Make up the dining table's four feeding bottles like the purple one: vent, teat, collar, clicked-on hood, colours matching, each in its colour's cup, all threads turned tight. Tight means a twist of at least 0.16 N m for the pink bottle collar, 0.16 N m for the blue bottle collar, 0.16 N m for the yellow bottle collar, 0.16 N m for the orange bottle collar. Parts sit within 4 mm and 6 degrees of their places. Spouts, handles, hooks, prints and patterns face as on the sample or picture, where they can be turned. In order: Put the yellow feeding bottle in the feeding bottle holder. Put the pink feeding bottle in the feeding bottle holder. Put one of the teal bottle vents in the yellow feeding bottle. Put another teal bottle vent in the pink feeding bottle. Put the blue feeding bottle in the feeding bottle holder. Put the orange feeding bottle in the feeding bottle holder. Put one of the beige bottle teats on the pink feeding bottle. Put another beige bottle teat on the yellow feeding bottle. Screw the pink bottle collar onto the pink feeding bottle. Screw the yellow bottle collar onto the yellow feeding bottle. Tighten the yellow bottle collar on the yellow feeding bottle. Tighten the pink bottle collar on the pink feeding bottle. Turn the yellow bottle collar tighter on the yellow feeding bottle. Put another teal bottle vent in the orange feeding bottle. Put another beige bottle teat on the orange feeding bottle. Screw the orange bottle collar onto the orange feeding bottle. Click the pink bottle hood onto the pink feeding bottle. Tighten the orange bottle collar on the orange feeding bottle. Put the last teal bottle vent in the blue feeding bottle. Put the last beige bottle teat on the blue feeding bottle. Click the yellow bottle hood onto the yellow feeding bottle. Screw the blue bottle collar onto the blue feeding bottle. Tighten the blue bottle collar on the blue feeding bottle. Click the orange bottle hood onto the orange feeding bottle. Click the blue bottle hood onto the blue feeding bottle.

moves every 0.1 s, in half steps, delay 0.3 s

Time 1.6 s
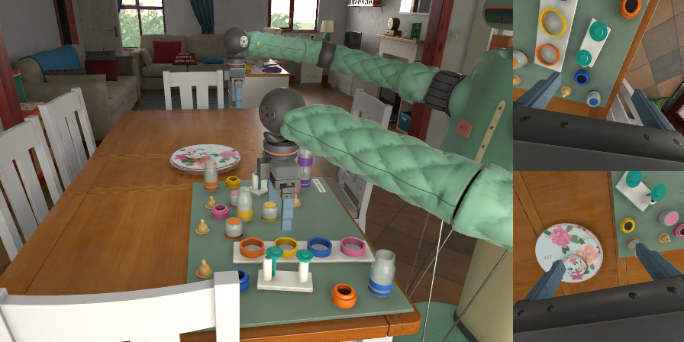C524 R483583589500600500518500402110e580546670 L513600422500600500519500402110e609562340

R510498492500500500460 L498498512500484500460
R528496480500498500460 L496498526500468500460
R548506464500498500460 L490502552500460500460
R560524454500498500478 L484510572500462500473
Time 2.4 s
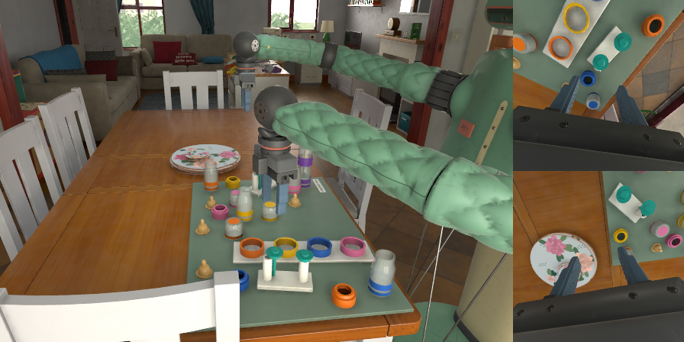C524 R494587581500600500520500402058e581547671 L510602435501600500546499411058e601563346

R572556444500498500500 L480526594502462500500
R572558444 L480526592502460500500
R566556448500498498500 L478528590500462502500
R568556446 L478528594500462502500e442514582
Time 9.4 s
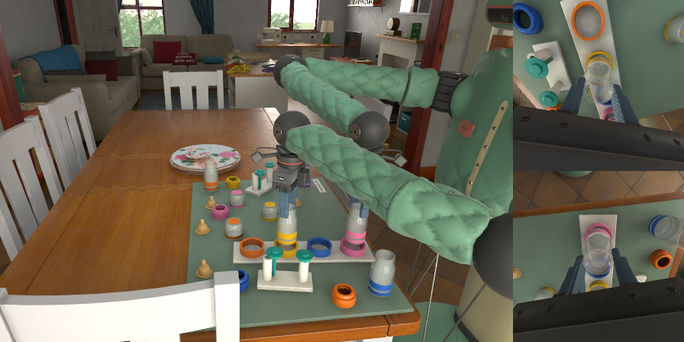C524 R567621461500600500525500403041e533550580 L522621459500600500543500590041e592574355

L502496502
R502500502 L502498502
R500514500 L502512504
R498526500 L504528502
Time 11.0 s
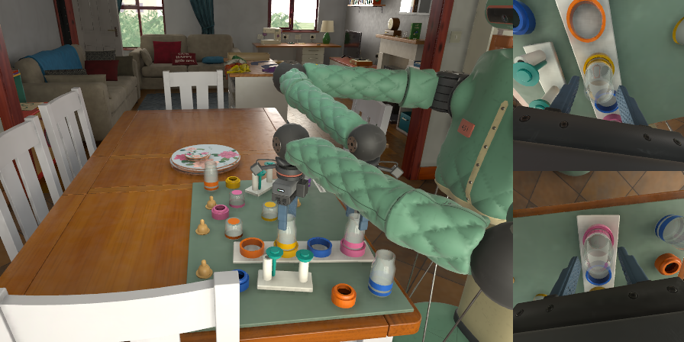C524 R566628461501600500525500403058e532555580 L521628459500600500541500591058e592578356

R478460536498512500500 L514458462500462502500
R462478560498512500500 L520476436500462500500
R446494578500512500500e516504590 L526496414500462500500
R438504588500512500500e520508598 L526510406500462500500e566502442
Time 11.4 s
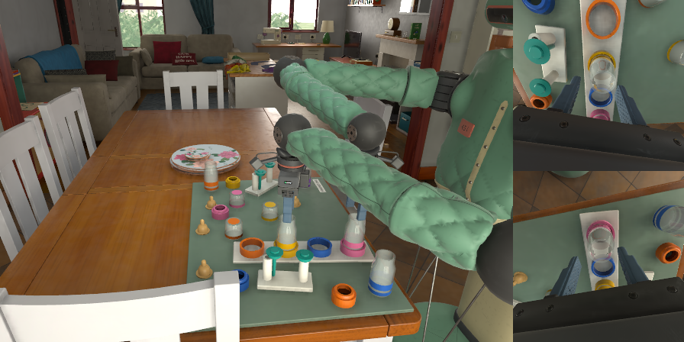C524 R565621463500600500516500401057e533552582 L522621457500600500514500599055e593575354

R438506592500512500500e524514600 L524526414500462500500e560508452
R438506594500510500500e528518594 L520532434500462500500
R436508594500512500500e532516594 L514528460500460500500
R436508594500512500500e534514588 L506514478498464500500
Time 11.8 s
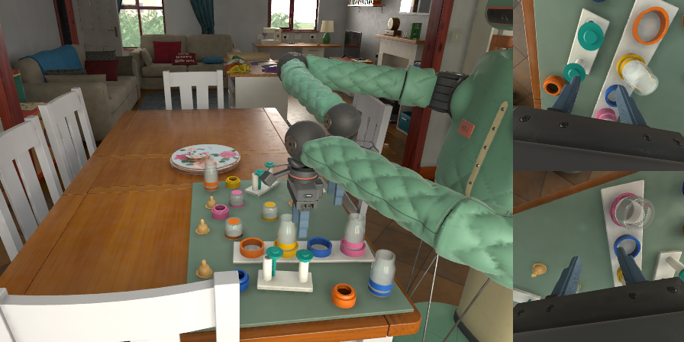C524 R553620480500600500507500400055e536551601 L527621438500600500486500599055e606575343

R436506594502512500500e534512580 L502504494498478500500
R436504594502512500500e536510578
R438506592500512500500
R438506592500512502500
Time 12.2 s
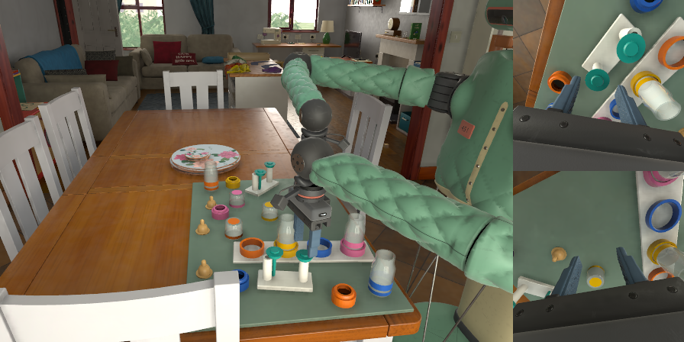C524 R539622500500600500499500400055e544553623 L529627430500600500460500592055e614577337

R438506592500510502500 L502496500
R438506590500510500500e536510556
R438506590500512500500e534506548
R438506590502512500500
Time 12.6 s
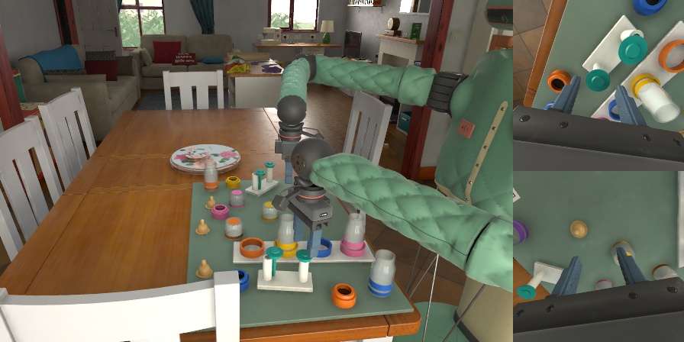C524 R527624517500600500491500400055e553555640 L529627430500600500459500591055e615577336

R448506578502512500500
R454502566500512502500
R470500542500512502500
R486500524502510500500
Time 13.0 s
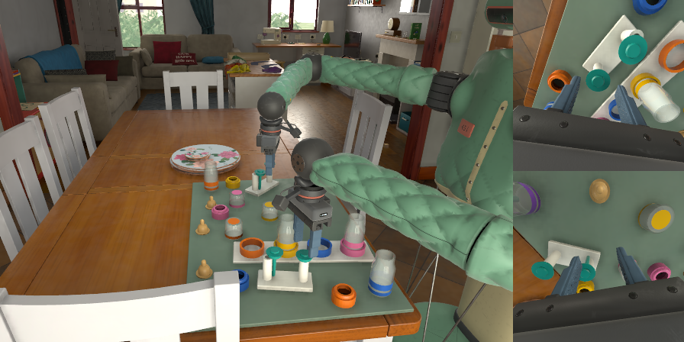C524 R511626539501600500482500402055e561557653 L529627430500600500459500591055e615577336

R494498508502506500500
R500498502
hold
hold
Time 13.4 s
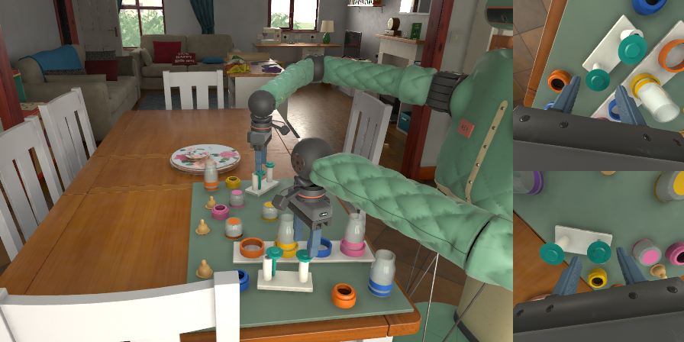C524 R505627547501600500474500403055e566558658 L529627430500600500459500591055e615577336

hold
hold
R502496496
L502498498
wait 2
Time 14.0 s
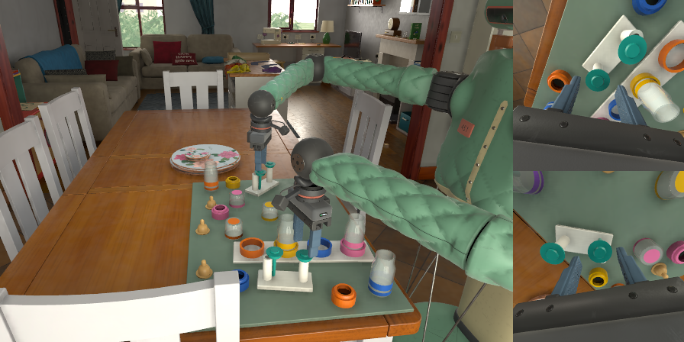C524 R505627547500600500473500404055e566558658 L529627430500600500459500591055e615577336

hold
R502508498500500504500 L502506498
R502516498502500506500 L504516498
R502520500 L504520500
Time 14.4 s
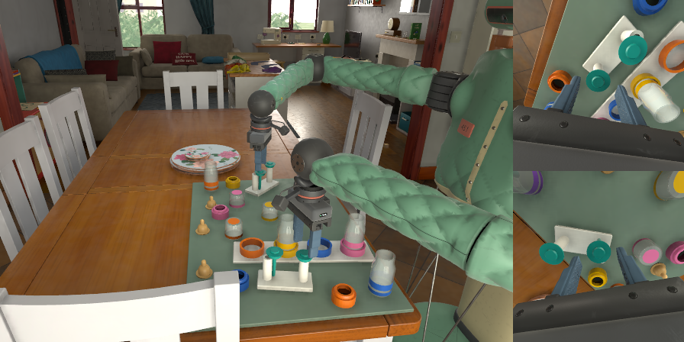C524 R505627547500600500474500404055e566558658 L529627430500600500459500591055e615577336

R502518500 L502520500
R502512500 L502514500
R502506498e492500492 L502506500
L502500500
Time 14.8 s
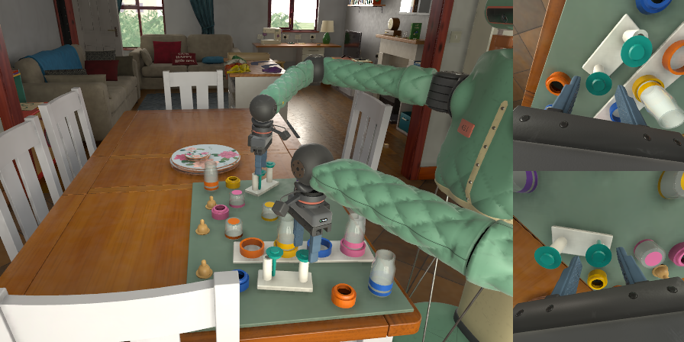C524 R505631547498600501473501404055e565559657 L530631430500600500459500591055e615578336

hold
hold
R502496500500500502482 L502498498500500500482
hold
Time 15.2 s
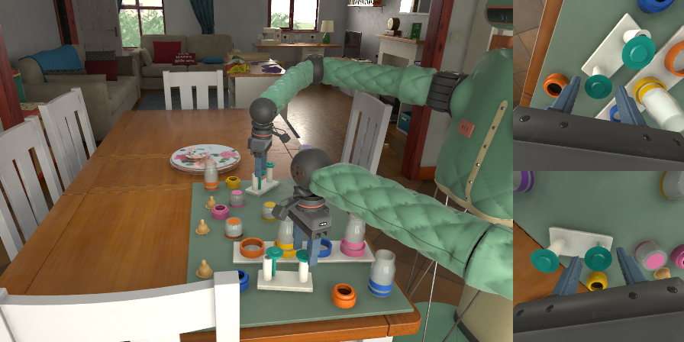C524 R505633547498600501474500404055e565559657 L530632430500600500459500591055e615579336

L502496500
R502498500
hold
hold
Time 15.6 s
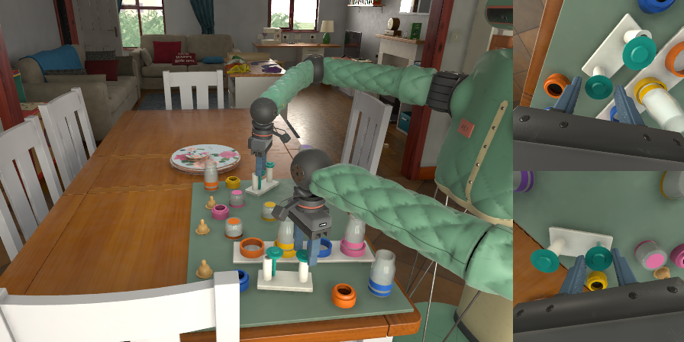C524 R505632547497600501473500404040e565559657 L530633429500600500459500591041e615579336

R502494500500498500500 L502494500500494500500
R502488500500494500500 L502490500500484500500
R502472500500490500500 L502474500500476500500
R502450500500488500500 L502456500500474500500
R502426498502488500500 L504432500500474500500
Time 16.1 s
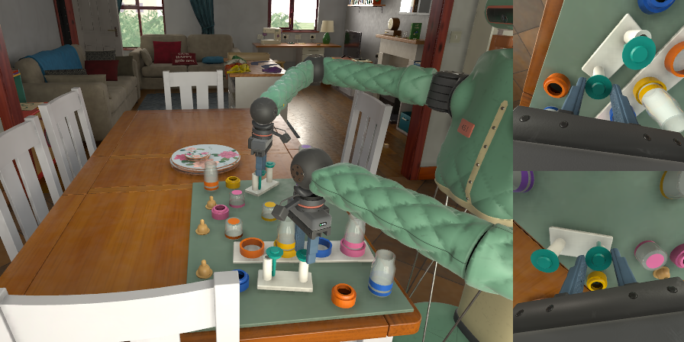C524 R505632547497600501474500403039e565559657 L530632430500600500457500590039e615579336

R504412494502488500500 L506416502500474500500
R508416476500488500500e482468474 L514416510500474500500
R510442454500488498500e470476462 L530432524502474500500
R514466428500490498500e456484444 L548456540500474500500
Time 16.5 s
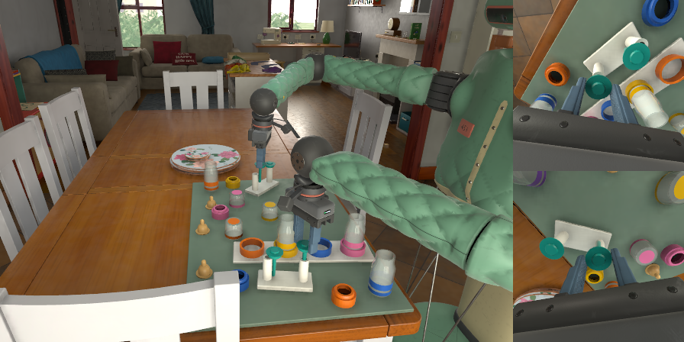C524 R505623547497600501482501402039e566556658 L530624430500600500442500581039e615576336

R518480408500490500500e446492428 L564470552500474500500
R522486396500488500500e442494418 L576476562500476500500
R522488392500488498500e442492410 L582476566500476498500e482490514
R522488394500488498500e446490408 L580480566500474498500e478490518
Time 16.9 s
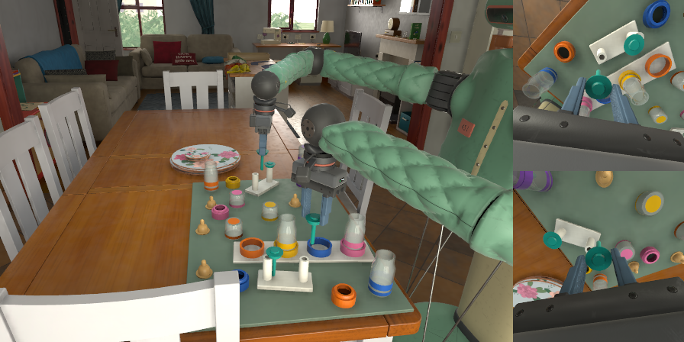C524 R507610538498600501490501400039e561550652 L536609435500600500426500568039e614571337

R524488392500488500500 L580482568502474500500e474492520
R524488392498488500500 L574490564502474500500
R522488396498490500500 L562502552500476498500
R522488392498488500500 L546508540500474498500
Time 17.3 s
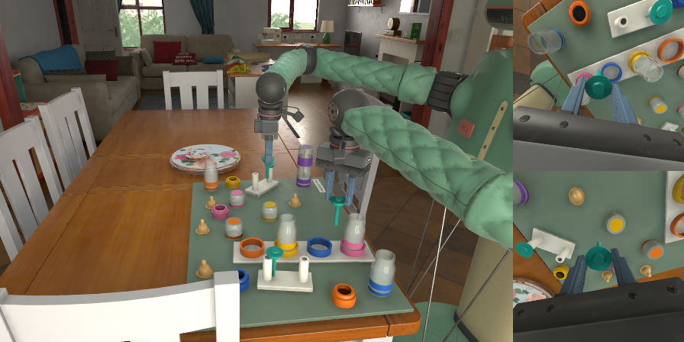C524 R511608515499600501499501400039e550547635 L552605448500600500415500553039e610568339

R520488394500488500500 L528504522500474500500
R522490394500488498500e468498396 L516500512500480500500
R524490392498488498500
R520492404498490500500 L502498502
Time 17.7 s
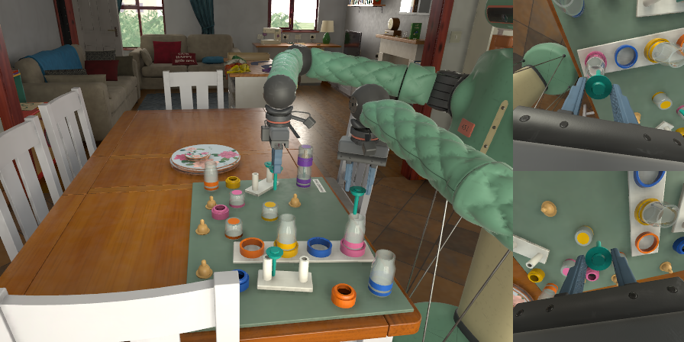C524 R516606491499600500508501400039e541545615 L565605459500600500406500535039e606568342

R518498418498490500500
R512504442498488500500
R510504466498488500500
R504500486500492500500
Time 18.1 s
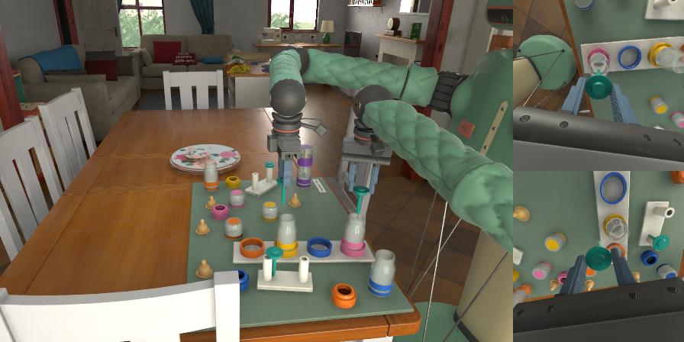C524 R519605471500600500516500401039e536544594 L567606461500600500404500527039e605568343

R502498498500496502500
hold
R504498502
hold
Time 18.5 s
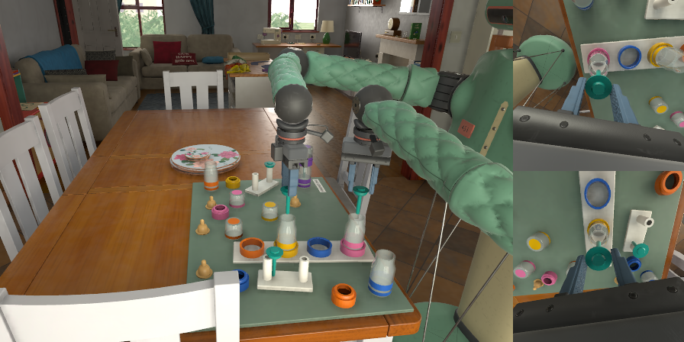C524 R521606459500600500524500403039e534545585 L566606461500600500404500527039e604568343

hold
hold
R500498506 L502498504
hold
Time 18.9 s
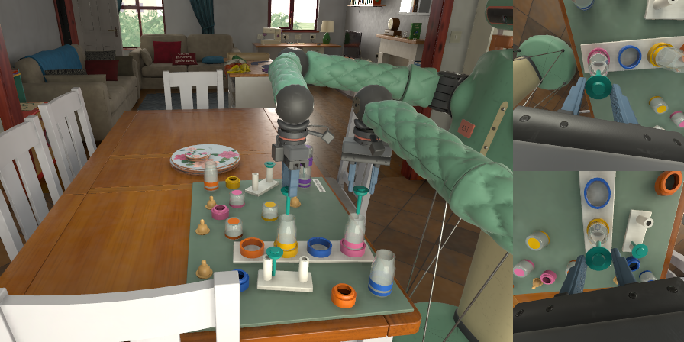C524 R522606459499600500525500403039e534545585 L566606461500600500404500527039e605568343

L502496504
hold
R502496502
R502500502 L502500504
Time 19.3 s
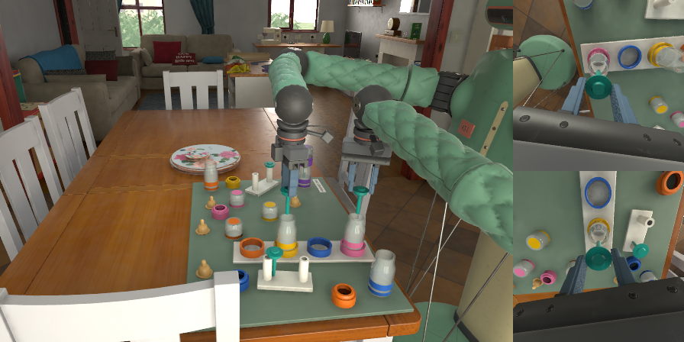C524 R521606460500600500525500403039e534545585 L566606461500600500404500527039e604568343

R504516502 L502516504
R504534502 L502534504
R502544502e496526494 L502546504
R502544502 L500548504
R502540502 L502542502
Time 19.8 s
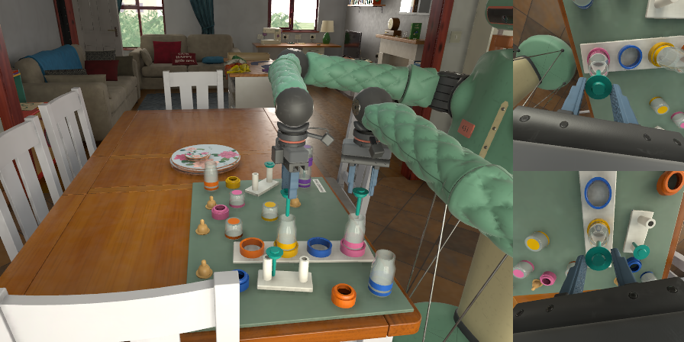C524 R522609460500600500525500403039e534546585 L566608461500600500404500527039e604569343

R502536502 L502536502e504518498
R502530502 L502528502
R502524502 L502524504
R502516502 L502518502
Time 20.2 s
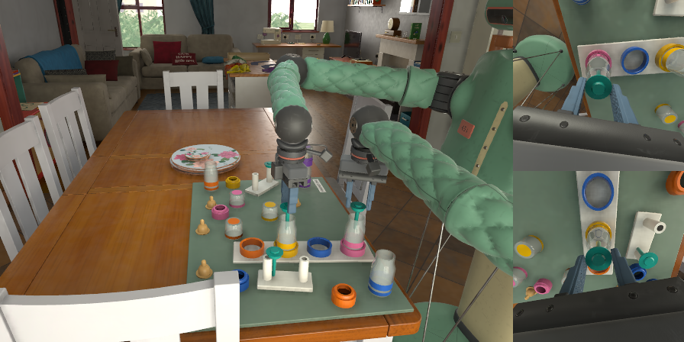C524 R522619460500600500525500403039e533550585 L566619461500600500404500527039e605575343

R502510502 L502512502
R502504502 L502504502
R502500502500500500516 L502500504500500500516
hold
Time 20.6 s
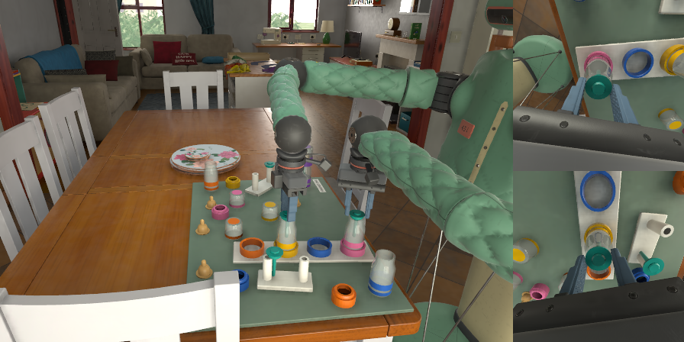C524 R522623460500600500525500403039e533554585 L566624461500600500404500527039e605577343

hold
hold
L502496502
R502492504 L502490500
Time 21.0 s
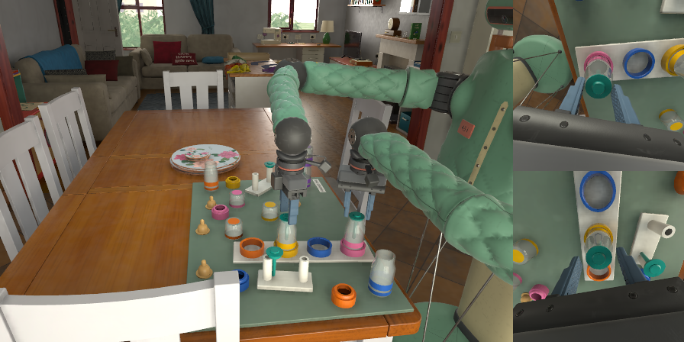C524 R522624460500600500525500403055e533554585 L566625461500600500404500527043e606578343

R500482506 L502482498
R494468514 L504470488
R484462528500500500503 L508464472500500500503
R468472556 L514478442
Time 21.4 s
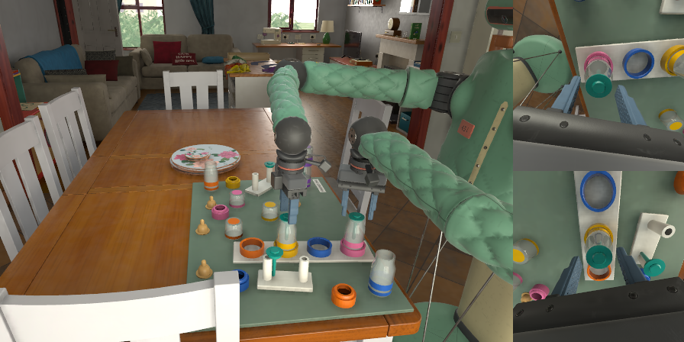C524 R522624460500600500525500403055e533554585 L566624461500600500404500527055e606577343

R452488580 L520498414
R442498594e514510574 L524512396
R440502598e516510572 L522514394
R442502598e518512570 L520514406
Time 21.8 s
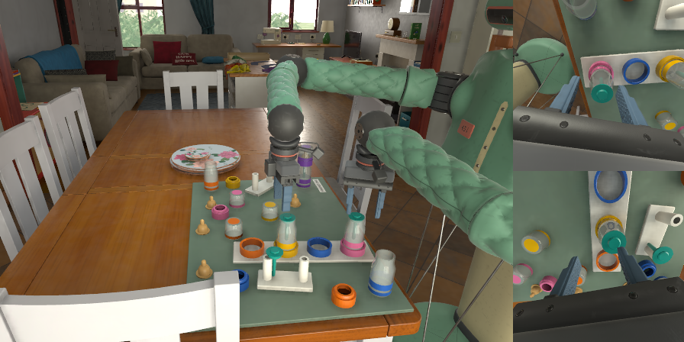C524 R518618466500600500525500403058e534551591 L568619454500600500404500527058e612574338

R440504598e518512562 L518512422
R440504598e518512556 L512506450
R440504598500500500500e518514552 L506502474
R442504596e518516548 L502500490
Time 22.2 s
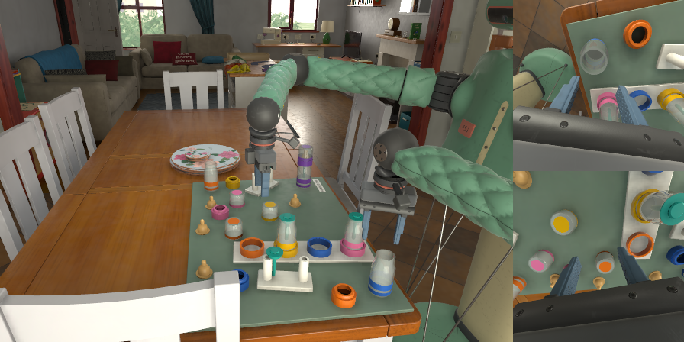C524 R503619489500600500525500403058e538552608 L573622430500600500404500527058e636574324

R440504598e520512548
R442504594e518510540
R440502596500500500500
R442502596
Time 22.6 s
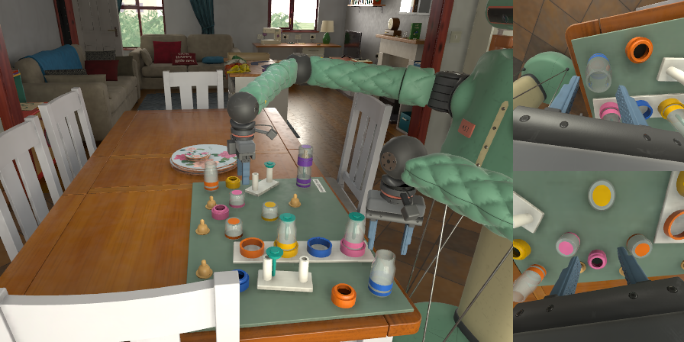C524 R492620507500600500525500403058e543554623 L574623424500600500404500527058e645574321

R442502596
R442504596
R444504594e510506518
R450504584
